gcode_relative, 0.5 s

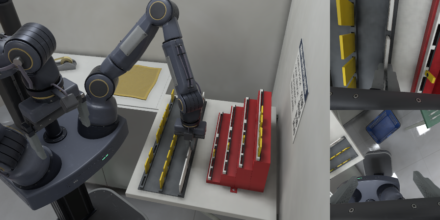R 377 -147 476, 0 0 -100, 0 -100 0, 110. L 390 304 51, 0 0 -100, 90 43 0, 4. Base. Camera 886 -371 978, -50 56 -66, 77 63 -6

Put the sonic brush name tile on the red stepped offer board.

T1 G91 G1 X-0.4 Y-0.3 Z0.1
T2 G91 G1 X8.4 Y7.6 Z35.9 A0.0 B0.0 C0.0 S0.0
